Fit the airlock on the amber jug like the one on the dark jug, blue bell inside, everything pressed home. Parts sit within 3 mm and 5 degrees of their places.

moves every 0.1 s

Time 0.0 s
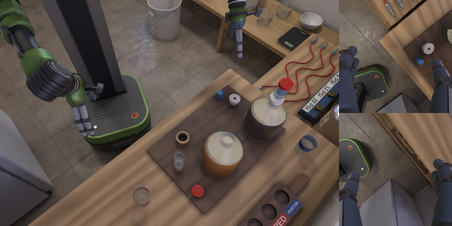C558 R431666351512599490509489401126t500425646i512574647m488574647e374598407 L561666430518597486497486401126t500575645i512426647m488426647e467609476

R499499501 L499499501
B503499504
B511497513
B522494526
B533492539
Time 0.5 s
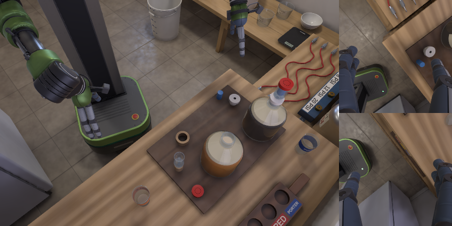C558 R438665348513599490514489402126t500425646i512574647m488574647e377597402 L563666433519597486502486401126t500575645i512426647m488426647e468609475

B542490550
R500502496 B549489558
B553488563
B554487565
B553488564
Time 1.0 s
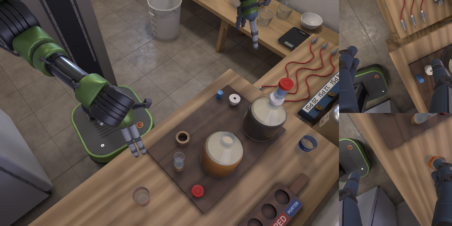C558 R470666333514599494535489407126t500425646i512574647m488574647e398597375 L574666444521597491524486404126t500575645i512426647m488426647e472609466

B550489560
B545490554
B536491544
B526493533
L497498501 B515496519
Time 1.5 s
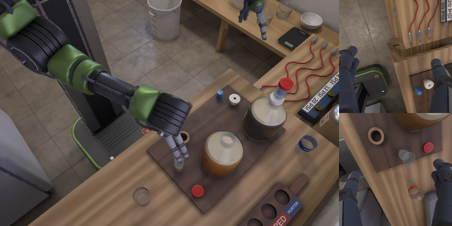C558 R496666329515599496550489414126t500425646i512574647m488574647e419598357 L581667454522597495539486409126t500575645i512426647m488426647e476609459

hold
hold
hold
hold
hold
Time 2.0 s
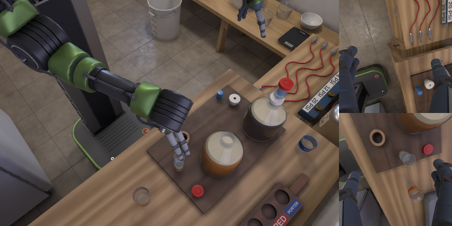C558 R496665330515599496550489414126t500425646i512574647m488574647e420598356 L580666456522597495539486409126t500575645i512426647m488426647e476609458

hold
hold
hold
hold
R498499500500504497500t500502500i500498500m500498500 L494502491501505498500t500497500i500503500m500503500
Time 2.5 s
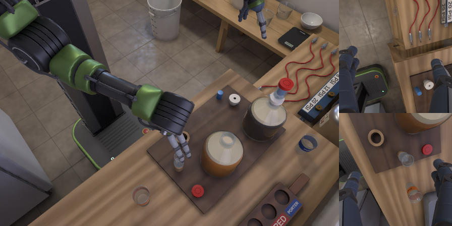C558 R497666329515599496550489414126t500425646i512574647m488574647e421598356 L581666455522597495539486409126t500575645i512426647m488426647e476609458

R498501498501509495500t500511500i500489500m500489500 L490507479502510495500t500489500i500511500m500511500
R499503496502515492500t500512500i500488500m500488500 L486512465503516493500t500488500i500512500m500512500
R499504495502518490500t500511499i500489499m500489499 L483514456503519491500t500489500i500511500m500511500
R498505495502520488500t500510499i500490499m500490499 L481514452503521490500t500489500i500511500m500511500
R498504495502521488500t500511500i500489500m500489500 L479514451503522490500t500489500i500511500m500511500
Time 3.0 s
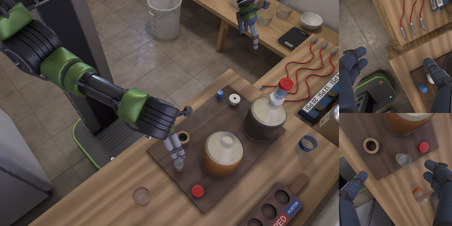C558 R497667327525597494530486405099t500441645i512557646m488557646e415601357 L576671441531595493517487402098t500558646i512443647m488443647e470610456

R498504496503521487500t500512500i500488500m500488500 L479513451503523490500t500489500i500511500m500511500
R499504496503521487500t500513500i500487500m500487500 L479512451503523490500t500489500i500511500m500511500
R499504496503521487500t500512500i500488500m500488500 L480511450503523490500t500489500i500511500m500511500
R499504495502521488500t500512500i500488500m500488500 L480511449503523490500t500489500i500511500m500511500
R499504495502521488500t500512500i500488500m500488500 L480511449503523489500t500489500i500512500m500512500
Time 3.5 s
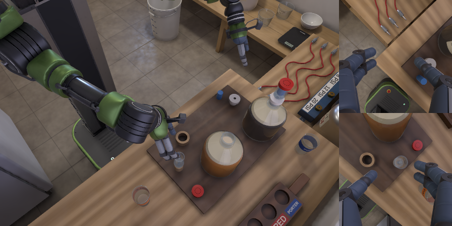C558 R497669326538592488499488401062t500460646i512539647m488539647e404605361 L568676421540591486484492402065t500542646i512459647m488459647e464611454

R499505495502521488500t500512500i500488500m500488500 L479512450503523490500t500496499i500503499m500503499
R498505496502521488500t500510498i500493499m500493499 L479513451503523490500t500482496i500514498m500514498
R499505497502521487500t500502500i500498500m500498500 L481515452503523490500t500497500i500503500m500503500
R498506498503521488500t500508498i500493499m500493499 L481520454503523490500t500483497i500514498m500514498
R499506498502520488500t500520494i500484496m500484496 L483524458503522490500t500505502i500498501m500498501
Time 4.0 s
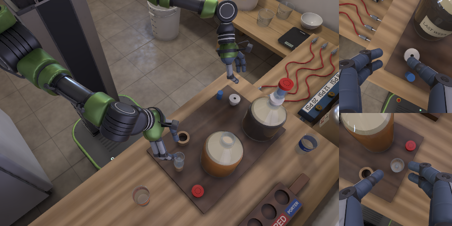C558 R498671324548585478469493405039t500472644i512528646m488528646e395609367 L561682402547585477454501411037t500526644i512472646m488472646e463611453

R499505498502518489500t500505500i500496500m500496500 L485526465503520491500t500505501
R499504499501515491500t500494502i500504501m500504501 L488525472502517492500i500494501m500494501
R499503499501511493500 L491521481502513494500
R499502500501508495500 L494515488501509496500
R499501500 L497509494
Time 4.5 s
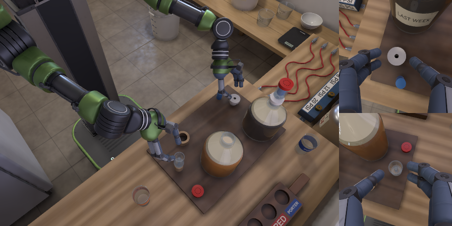C558 R498673323552580471452499412041t500471645i512528646m488528646e390610370 L557691392549582470438509422050t500534645i512467647m488467647e466611451

hold
hold
hold
L499499500
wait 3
R499498501 L498498501
hold
hold
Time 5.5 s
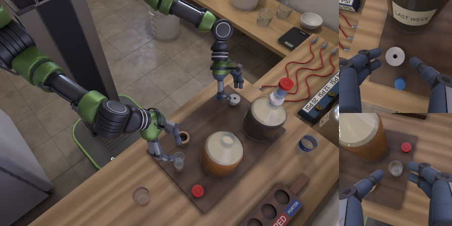C558 R498673323552580471451500413041t500471645i512529646m488529646e389610371 L557692391549582469437509423050t500534645i512467647m488467647e467610451

L499499500
hold
hold
R502507498 L504505498
R504514497 L508512496
R507521495 L510519494
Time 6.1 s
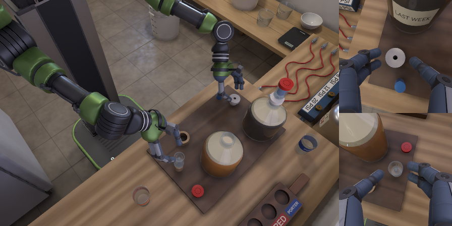C558 R498675322552580471452500413041t500471645i512529646m488529646e390610370 L558694391549582469437509423050t500534645i512467647m488467647e469610450

R507524496 L509522495
R506526496 L505520497
R505525497 L502515499t500496500i500504500m500504500
R502521499 L501509499t500495500i500505500m500505500
R501515499t500504500i500497500m500497500 Lt500495500i500505500m500505500
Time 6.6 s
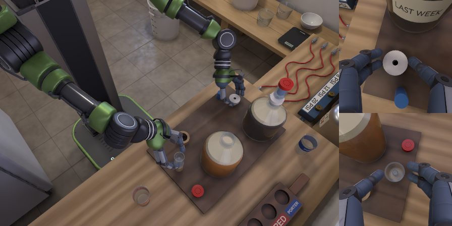C558 R501685321552580471452500413041t500471645i512529646m488529646e396609367 L561701389549582469437509423044t500531646i512470647m488470647e475609448

R500509500i500490500m500490500 Lt500495500i500505500m500505500
Rt500504500 Lt500499500i500501500m500501500
Rt500504500i500496500m500496500 Lt500496499i500502499m500503499
Rt500501500 Lt500493498i500504499m500506499
Rt500504499i500499499m500499499 Lt500492498i500505499m500507499
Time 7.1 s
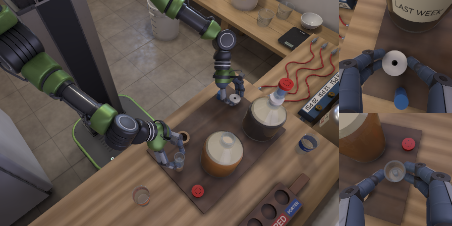C558 R501686321552580471451500413031t500474645i512523647m488522646e397608366 L561701389549582469437509423037t500527645i512475646m488471647e476609447

Rt500507498i500495499m500495499 Lm500507498
Rt500508497i500494498m500494498 Lt500493499i500504500m500510498
Rt500507498 Lm500511498
R499495500t500507498i500493498m500494498 L499491499500501500500
R499486500 L497477498500503500500t500492498i500503499m500512497
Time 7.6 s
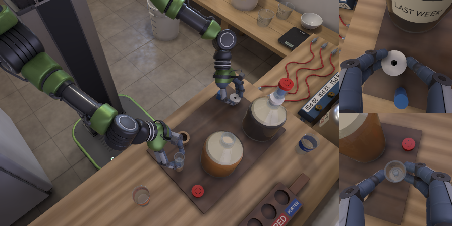C558 R501686321552580471452500413029t500476645i512522646m488521646e397608366 L561700389549582469437509423034t500526645i512479646m488471647e476609448

R499477500m500494499 L493461491500505500500
R499471500 L486449482500508500500
R499472501 L479443473500510500500
R498477501 L474443466500511500500
R499484501 L472445461500511500500
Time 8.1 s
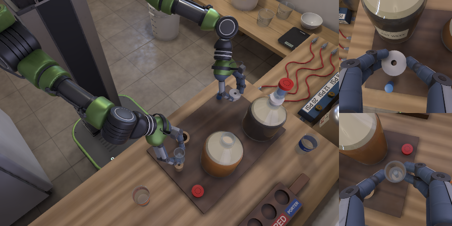C558 R501676321552580471451500413029t500476645i512522646m488521646e394609368 L555681380545582464428509431033t500526645i512480645m488471647e468610450

L470449457500511500500
L470451455500512500500
R499498500 L469453453500512500500
L470455451500512500500
L470457449500511500500
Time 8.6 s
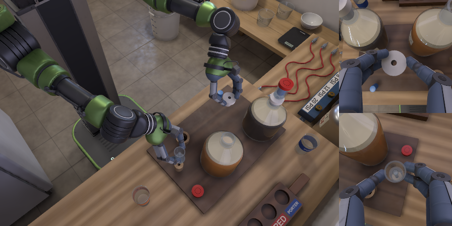C558 R501675321552580471451500413029t500476645i512522646m488521646e394609368 L543662362539582458419510443033t500526645i512480645m488471647e466610448

L471461446499511500500
L473465444499511500500
L476472445499511500500
L481479449500510500500
L487487458500508500500
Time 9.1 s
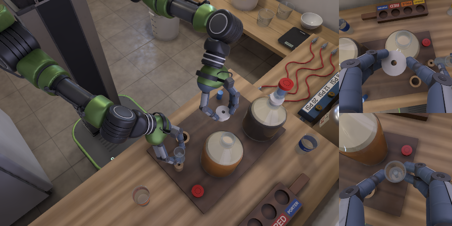C558 R501675321552580471451500413029t500476645i512522646m488521646e394609368 L534650340533582453411510455033t500526645i512480645m488471647e472609440

L491493468
L495497480500503500500
hold
L499499497499501500500
L499499500
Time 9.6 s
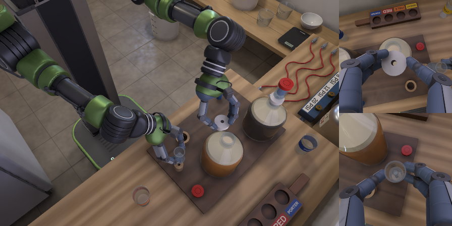C558 R501675321552580471451500413029t500476645i512522646m488521646e393609368 L532649333531582452410510458033t500526645i512480645m488471647e475607434

hold
hold
L506500492500500499500
L512502484499500498500
L516504479
L515507481499500498500
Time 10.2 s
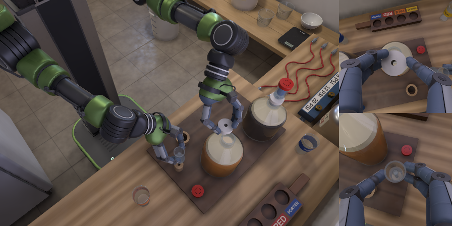C558 R501675321552580471451500413029t500476645i512522646m488521646e393609368 L535650330532581451410510458033t500526645i512480645m488471647e478606431

L510508487
L505508493
L501506498
L500506500500500499500
L499508501
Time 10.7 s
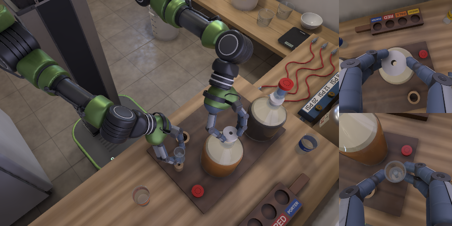C558 R501675321552580471451500413029t500476645i512522646m488521646e393609368 L538653326533580451410511458033t500526645i512480645m488471647e480604428

L499511501
L499513501
L499512501
L499508501
L499504501
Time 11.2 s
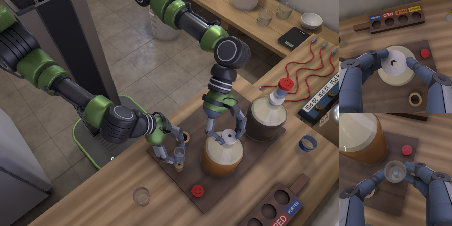C558 R501675321552580471451500413029t500476645i512522646m488521646e393609368 L538658326534580451410512458033t500526645i512480645m488471647e480604428

hold
hold
hold
Lt500497500m500506499
L499498501t500499500i500500501m500501500
Lt500501500i500498500m500498500
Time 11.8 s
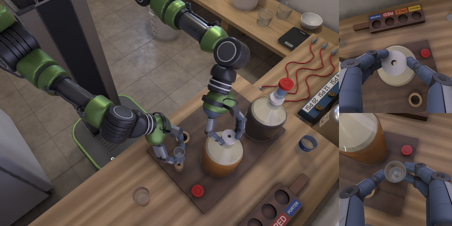C558 R501675321552580471451500413029t500476645i512522646m488521646e393609368 L538658326534580451410512458034t500527645i512480645m488471647e480604428

L499497501t500503500i500497500m500497500
L499490500t500504500i500495500m500497500
L497483499t500508500i500488501m500493500
L488481495500500501500t500509500i500487501
L479486491500500502500i500489501m500496500
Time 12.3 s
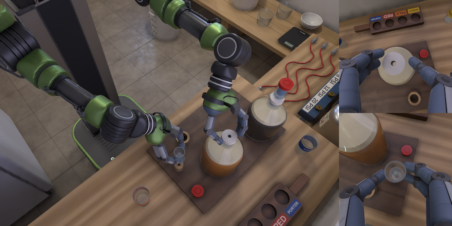C558 R501675321552580471452500413029t500476645i512522646m488521646e393609368 L537654326533580451410512458050t500534645i512470646m488464647e480604428

L476495489500500503500
L478503490i500497500
Rt500506499m500493498 L485511494501500502500i500498500
L491515497
L497516499
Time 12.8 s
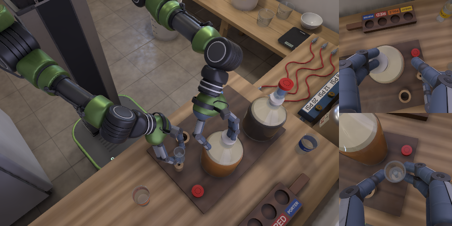C558 R501675321552580471451500413029t500475645i512522646m488520646e393609368 L530655322531582451410509458057t500538645i512464647m488463647e478604427

Rt500506499i500494499m500495498 L499516501
Rt500505499i500496499m500496498 L499516502500500501500m500501500
L499513502
L500504502
L500493503m500501502
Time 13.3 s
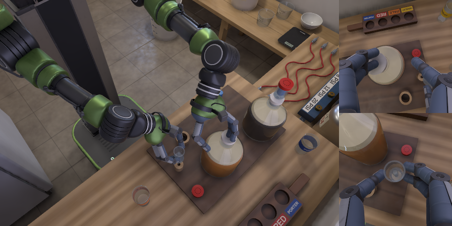C558 R501675321553580471451500413029t500475645i512522646m488520646e394609368 L530656321533581452410512458058t500538645i512463647m488462645e478604426

L500487503m500502502
R500499501 L499484502
L499486502m500501501
L498491502m500499500
hold
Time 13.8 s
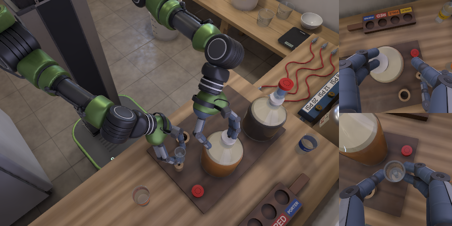C558 R501675321552580471452500413029t500475645i512522646m488520646e393609368 L530652322531582451410509458057t500538645i512463647m488464647e478605427

hold
hold
hold
hold
L498496515500498499500t500496500i500504500m500504500
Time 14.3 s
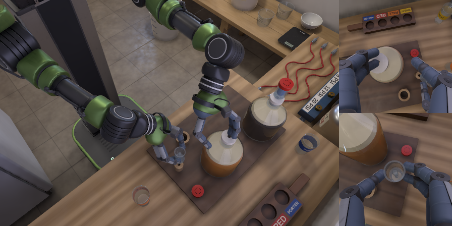C558 R501675320552580471451500413029t500475645i512522646m488520646e394609368 L530652322531582451410509458057t500538645i512463647m488463647e478604427

L498494531501497499500t500488500i500512500m500512500
L498493549501495498500t500488500i500512500m500512500
R499497501 L499495560502493498500t500496500i500504500m500504500
R500485502m500497500 L501499566502492498500t500490497i500508498m500509497
R501471502500499500500 L504505568502492498500t500497500i500503500m500504499
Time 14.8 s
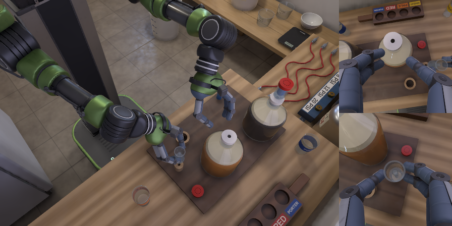C558 R501674321552580471452500413029t500475645i512522646m488521646e393609368 L530650339536582455413512452036t500527645i512474646m488473647e470609439

R505455503500497500500 L507512568502492498500t500489497i500509498m500510498
R508445505500496500500 L508519566502492498500t500478491i500518494m500518494
R514439508500496500500 L510525563502492498500t500497500i500503500m500502500
R519438511500496500500 L512531561503492498500t500508503i500495502m500495502
R527441513500496500500 L513535558503492498500t500514506
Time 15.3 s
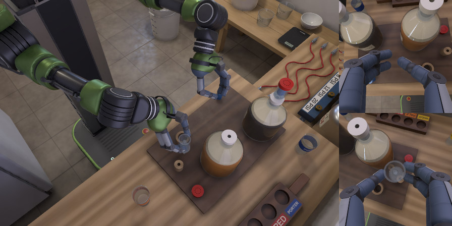C558 R505654323554580473455500410029t500475645i512522646m488521646e394609368 L534658365542582461419515444015t500515643i512483645m488483645e459611453

R534445515500496500500 L514540555503492497500
R541453515500496500500 L514543552502492497500
R545461515500496499500 L514546549502492497500
R545474512500496499500 L513548546502492498500
R541484509500496499500 L512548543502492498500
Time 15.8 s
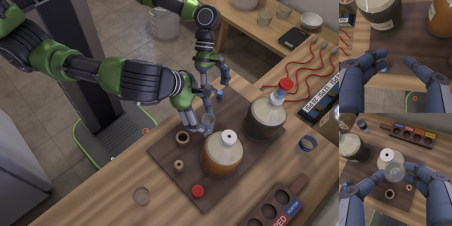C558 R521636328555580476460500408029t500475645i512522646m488521646e407605364 L540675385548581468426519436028t500523646i512478646m488478646e453611458

R532492506 L509544537502492498500
R522496503 L507538530502493498500
L504529521
R504499501 L502520514501497499500
L500511508
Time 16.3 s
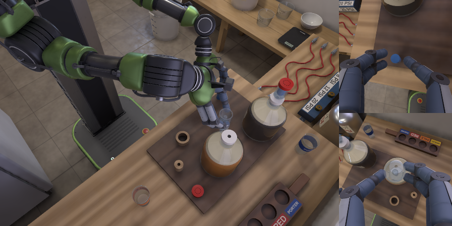C558 R530635330556580477463500407029t500475645i512522646m488521646e414602362 L543690397552581473431521431028t500523646i512478646m488478646e452611457

L499505504
R499499500
hold
hold
hold
R508499496500500501500 L503505497
